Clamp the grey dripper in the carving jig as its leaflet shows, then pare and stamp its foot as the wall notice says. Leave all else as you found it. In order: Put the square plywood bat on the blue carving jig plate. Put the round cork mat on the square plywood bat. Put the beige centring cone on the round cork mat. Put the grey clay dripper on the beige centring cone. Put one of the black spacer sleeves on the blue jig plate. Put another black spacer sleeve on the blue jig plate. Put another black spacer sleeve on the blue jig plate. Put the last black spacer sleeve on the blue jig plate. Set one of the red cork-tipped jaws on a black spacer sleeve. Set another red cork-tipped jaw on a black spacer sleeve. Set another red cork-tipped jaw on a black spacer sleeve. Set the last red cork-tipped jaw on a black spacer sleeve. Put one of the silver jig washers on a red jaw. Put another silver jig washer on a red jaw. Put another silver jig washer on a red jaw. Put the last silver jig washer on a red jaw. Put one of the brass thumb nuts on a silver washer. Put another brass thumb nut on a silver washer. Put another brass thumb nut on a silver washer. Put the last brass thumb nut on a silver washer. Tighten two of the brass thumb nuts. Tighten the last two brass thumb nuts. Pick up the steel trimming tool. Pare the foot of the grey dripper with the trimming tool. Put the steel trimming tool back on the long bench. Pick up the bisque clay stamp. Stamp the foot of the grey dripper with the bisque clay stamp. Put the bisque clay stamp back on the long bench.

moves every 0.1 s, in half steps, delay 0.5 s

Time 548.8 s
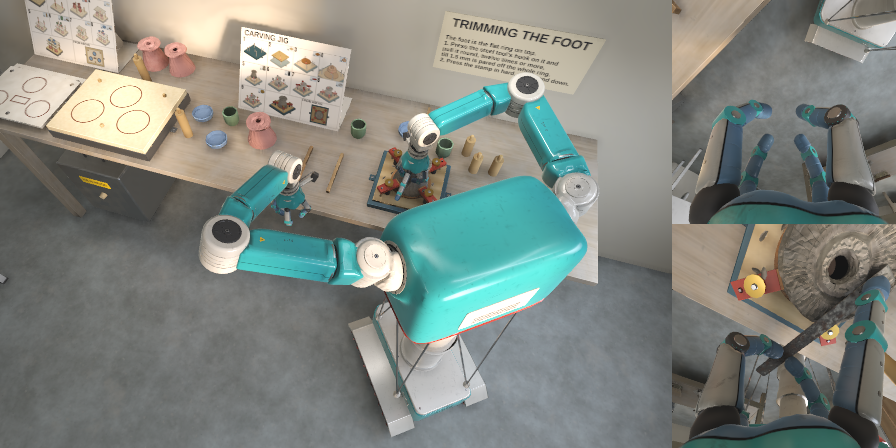C559 R557776456497600496584500446008t500489612i593500612m500511611r410500614e627711479 L468768421500600500599500487039t500527623i527500623m500474623r474500623e443696356

R443500572499600504500e464500485
R454500589499610504500e474506489
R470500596499612504500e481508492
R494500601501612504500e492506498
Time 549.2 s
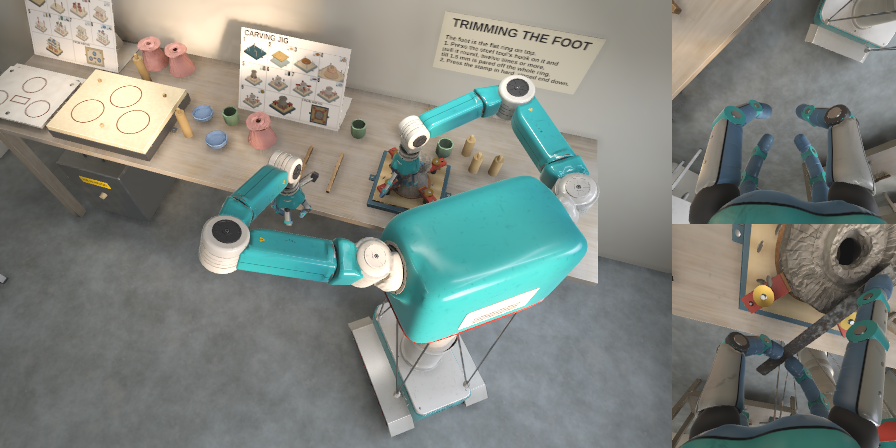C559 R548776458497600498558500418008t500489612i593500611m500511611r410500614e618712476 L468768421500600500599500487039t500527623i527500623m500474623r474500623e443696356

R514500601501612504500e509502504
R534500595501612504500
R554500586502612502500
R571502573502610502500
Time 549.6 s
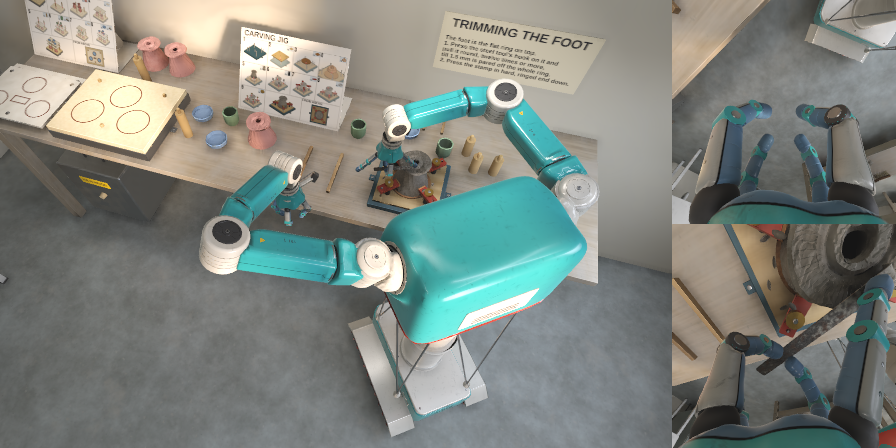C559 R538776471497600500499500400008t500489612i594500611m500511611r410500614e612712474 L468768421500600500599500487039t500527623i527500623m500474623r474500623e443696356

R584500560504610503500e567488524
R594500539504612501500e580476520
R600500520502612500500e586474517
R602502500502612500500e591470512
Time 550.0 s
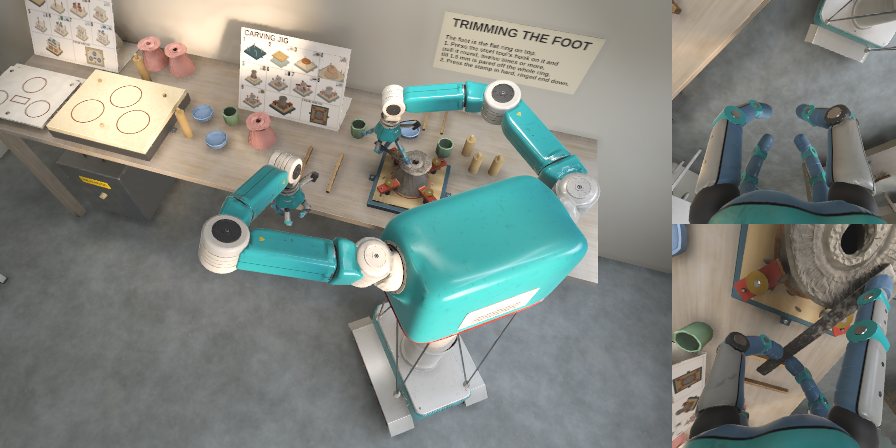C559 R541776491497600503427500432008t500490611i593500611m500511611r410500614e612712474 L468768421500600500599500487039t500527623i527500623m500474623r474500623e443696356

R602502482504612501500e593468506
R596500458502612498500e586466499
R587502442500612498500e577466493
R572502425500612498500e564466488
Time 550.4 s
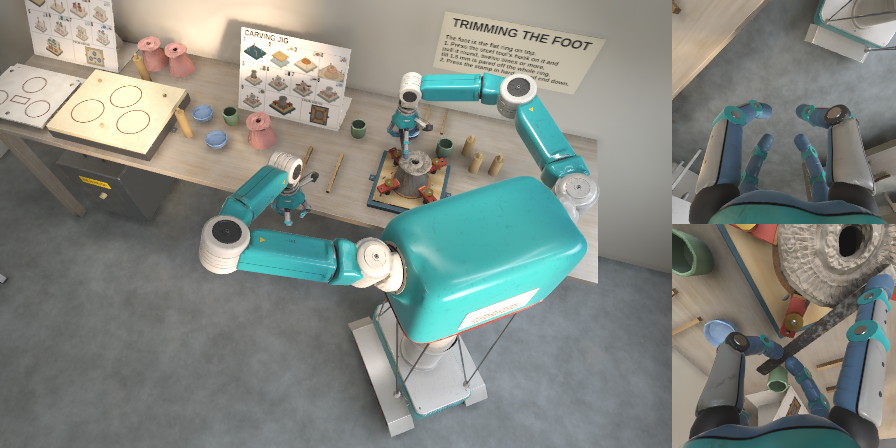C559 R560776504501600504401501516008t500490611i594500611m500511611r410500614e630708480 L468768421500600500599500487039t500527623i527500623m500474623r474500623e443696356

R558500414501612496500e547468487
R537500406501610496500e525468487
R520500402501608496500e506468489
R499500402499606496500e483474493
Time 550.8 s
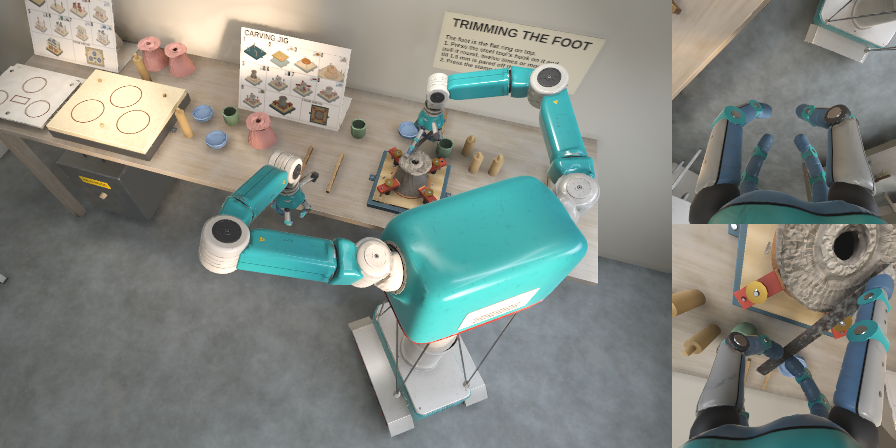C559 R578776500503600502435500576008t500490611i594500611m500511611r410500614e644703480 L468768421500600500599500487039t500527623i527500623m500474623r474500623e443696356

R482500405496606497500e463474492
R474502415498594498500
R475500430498576498500
R478500447496556497500e456482493
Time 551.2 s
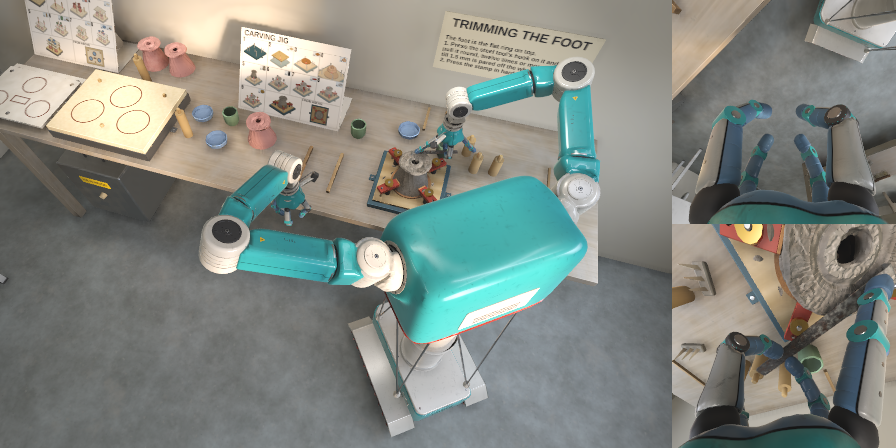C559 R590776480504600499520500598008t500490611i594500611m500511611r410500614e655694477 L468768421500600500599500487039t500527623i527500623m500474623r474500623e443696356

R480502459495536497500e438444471
R482502470496528497500e417404438
R483500474496528497500m500495497e413406425
R486498479498528498500e424432430
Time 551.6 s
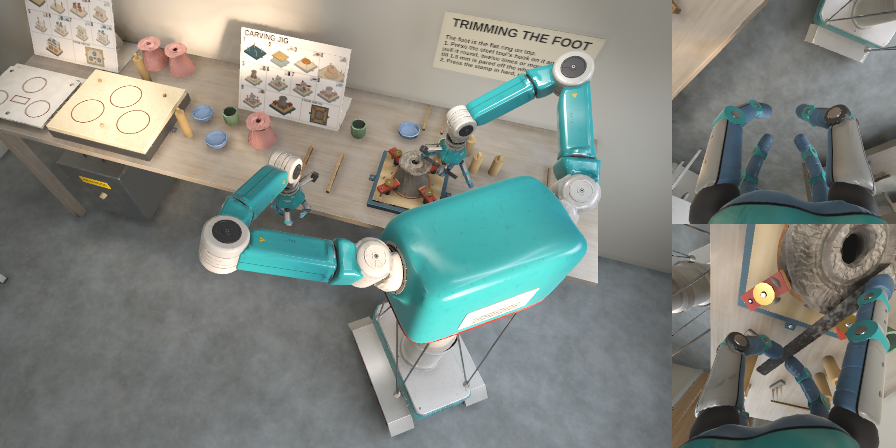C559 R586776462502600497579500561008t500489612i594500611m500511611r410500614e648689475 L468768421500600500599500487039t500527623i527500623m500474623r474500623e443696356

R486494481498522500500e446456446
R486490479498514500500e465474462
R489484482e484484478
R495482487e498490489
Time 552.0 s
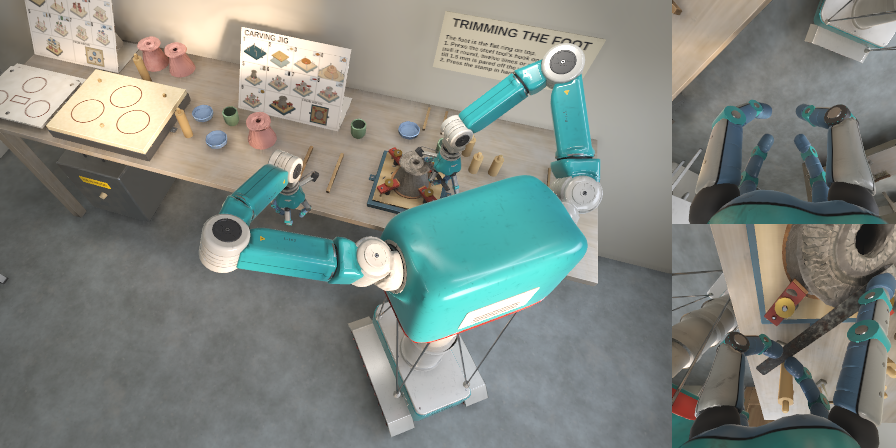C559 R581776455501600496592500540008t500489612i594500610m500510610r410500614e637678468 L468768421500600500599500487039t500527623i527500623m500474623r474500623e443696356

R499486494498500500500
Rt500505496m500496498
R500496500
hold
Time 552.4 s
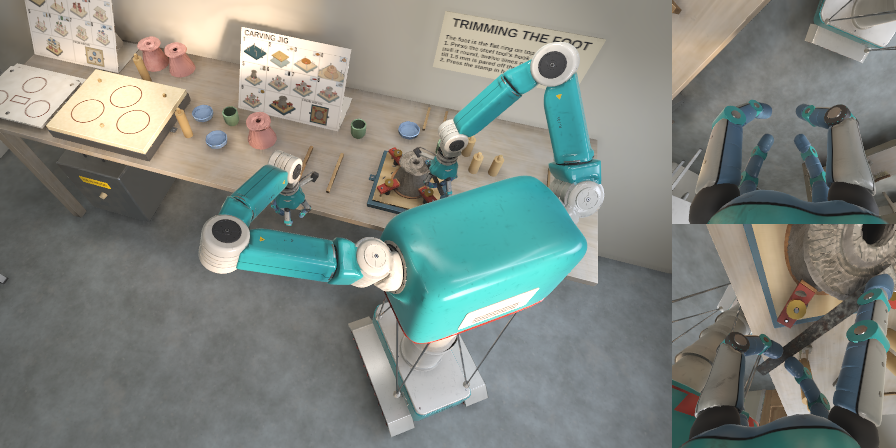C559 R578775450501600496597500525008t500489612i593500612m500510611r410500614e624665455 L468768421500600500599500487039t500527623i527500623m500474623r474500623e443696356

R500496498
R508480502500490500500
R520464504500480502500
R553472513
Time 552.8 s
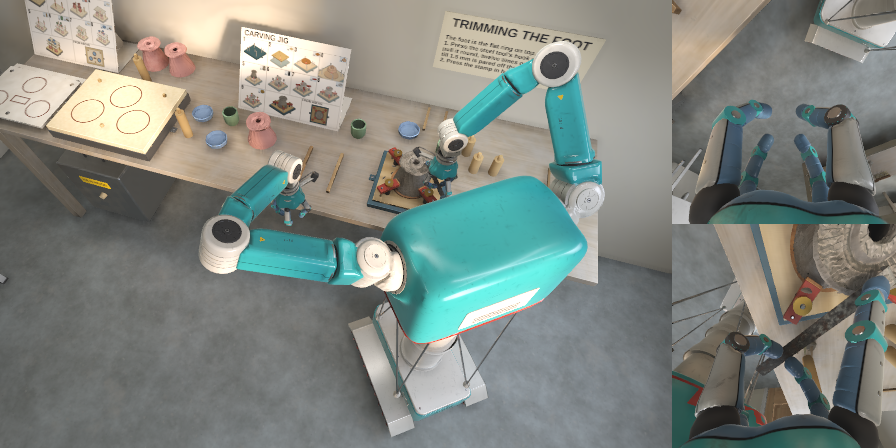C559 R577773449502600495597500524008t500489612i592500612m500511611r410500614e625665454 L468768421500600500599500487039t500527623i527500623m500474623r474500623e443696356

R587488522
R611498528500504500500
R618500530500508500500e605494495
R618500530502512498500
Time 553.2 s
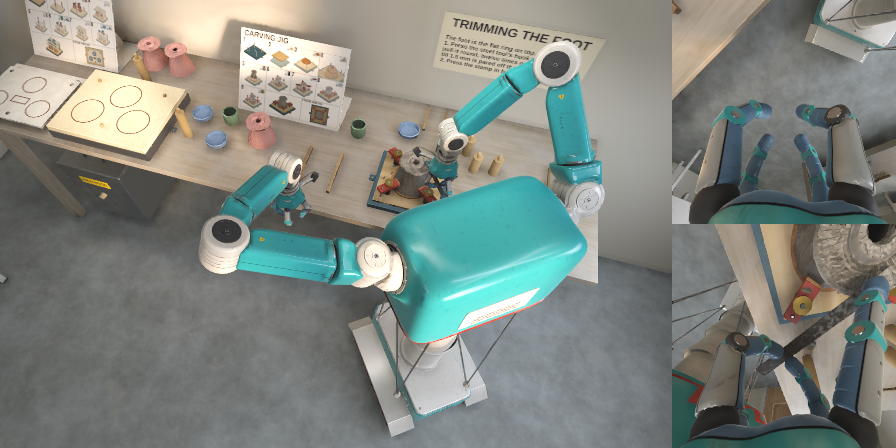C559 R578771449502600495596500527008t500490612i592500612m500511612r410500614e626664455 L468768421500600500599500487039t500527623i527500623m500474623r474500623e443696356

R616500530502514498500e619512485
R616500530502518498500e649544489
R618500532502522498500e671576481
R618502534505526497500e674602466
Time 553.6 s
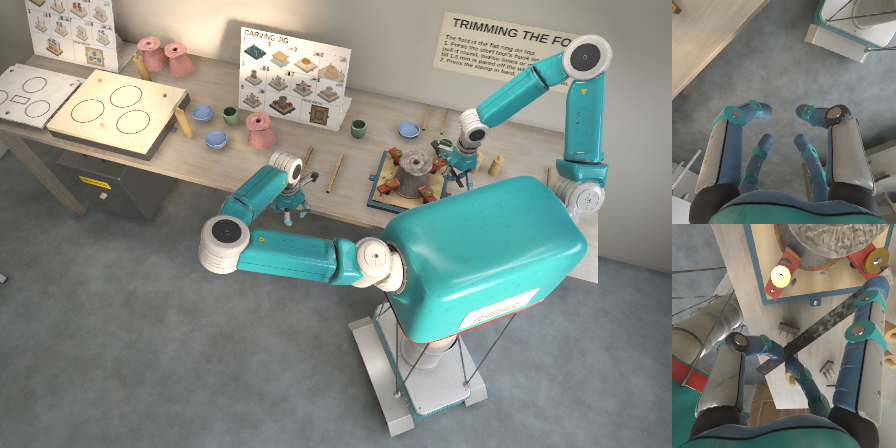C559 R598768455501600495595501531008t500490612i592500612m500511612r410500614e650662456 L468768421500600500599500487039t500527623i527500623m500474623r474500623e443696356

R616502534505528497500e662618445
R615500535505530497500e641624426
R619500536505530497500e609616416
R621500537505530497500e579592410
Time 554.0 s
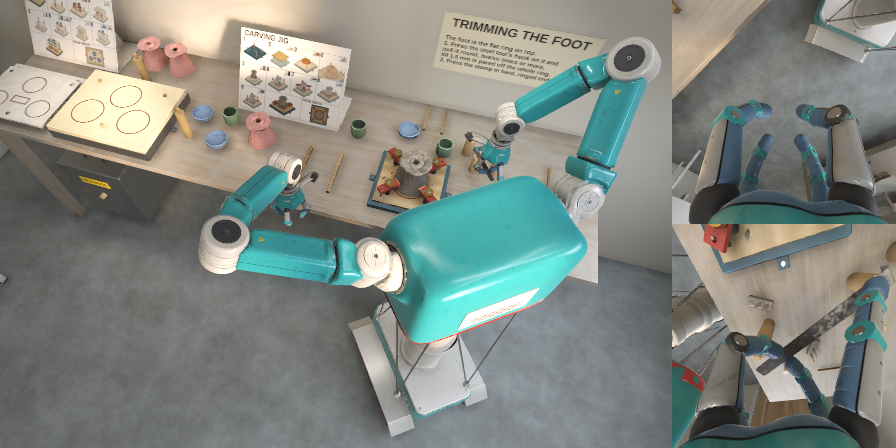C559 R620769461501600496598500522008t500490612i592500612m500511612r410500614e672666453 L468768421500600500599500487039t500527623i527500623m500474623r474500623e443696356

R621498537505530497500e554566415
R621498537505532497500e535548426
R621500537505532497500
R619500536505530497500
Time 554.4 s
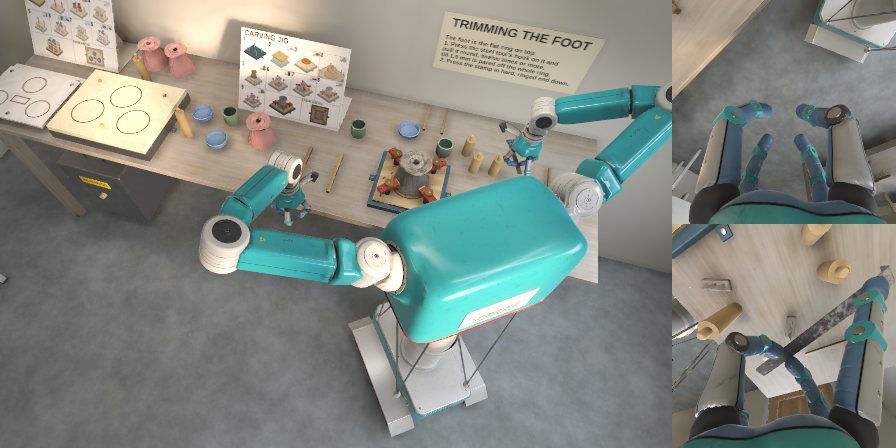C559 R645770468501600498600499501008t500490612i592500612m500511612r410500614e707690442 L468768421500600500599500487039t500527623i527500623m500474623r474500623e443696356

R619500536504530499500
R620502534504530499500e508518469
R618506534506530499500
R604524531504526499500
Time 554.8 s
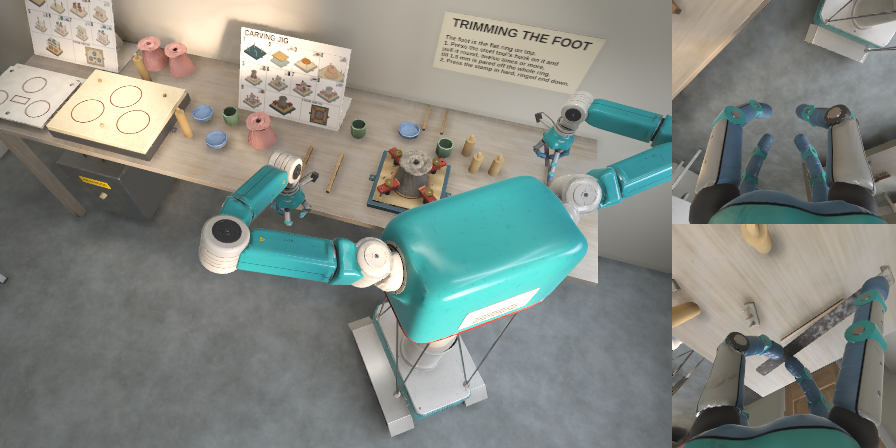C559 R672770476502600500598498479008t500490612i592500612m500511612r410500614e720706424 L468768421500600500599500487039t500527623i527500623m500474623r474500623e443696356

R591548524502522498500e495478513
R562568517502516498500e491466525
R535580509502510498500e489470536
R516586503502504500500m500494497e485474546
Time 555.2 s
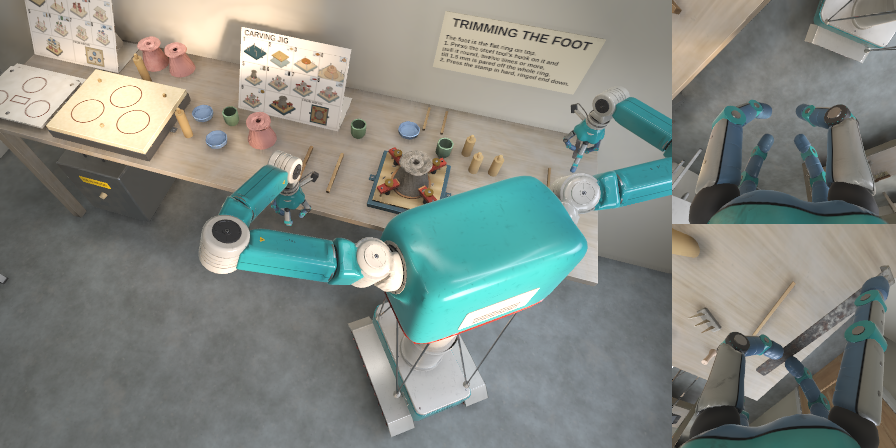C559 R698771483503600502590498457008t500490611i592500612m500511612r410500614e723711415 L468768421500600500599500487039t500527623i527500623m500474623r474500623e443696356

R506586501e483484552
R498588498e485498554
R498584498
R501570496
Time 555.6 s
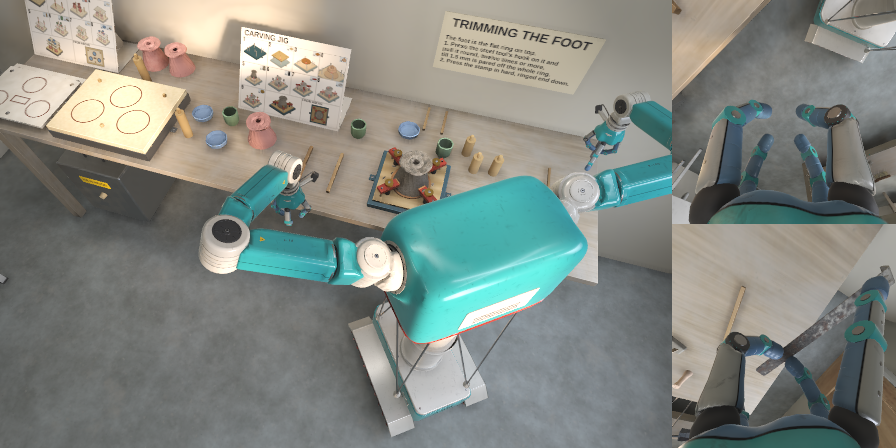C559 R717780489504600504582499443008t500490611i592500612m500511612r410500614e722707417 L468768421500600500599500487039t500527623i527500623m500474623r474500623e443696356

R501554496
R500540498
R500528500e496516520
R500514500
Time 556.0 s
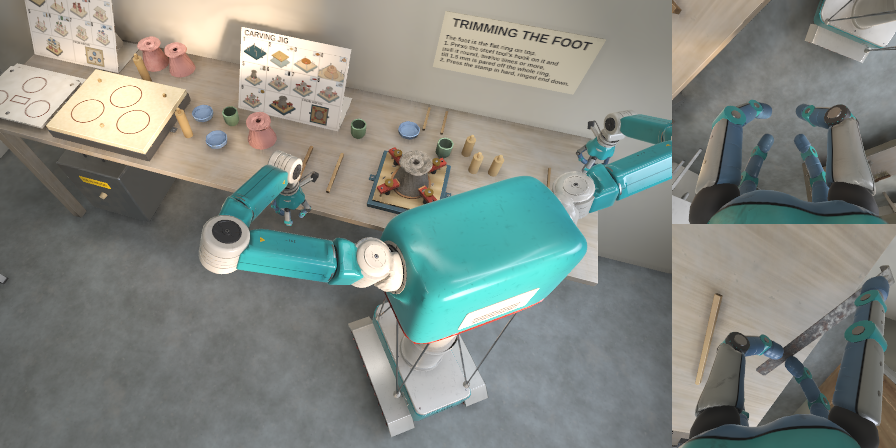C559 R719800490504600504581500441008t500490611i592500612m500511612r410500614e719704428 L468768421500600500599500487039t500527623i527500623m500474623r474500623e443696356

hold
hold
Rt500503497m500495497r501500501
Rt500501499i499500500m500498499r500500501
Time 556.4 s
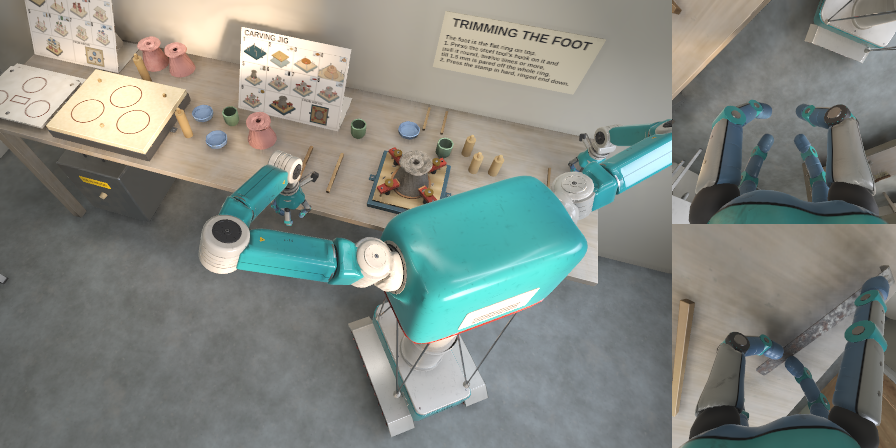C559 R719813489504600505581500441008t500490611i592500612m500511612r410500614e716706437 L468768421500600500599500487039t500527623i527500623m500474623r474500623e443696356

Rt500499500m500501500
Rt500498500m500502500
Rt500496500i501500499m500504500
Rt500495500m500505500
Rt500489500i504500497m500511500r499500499
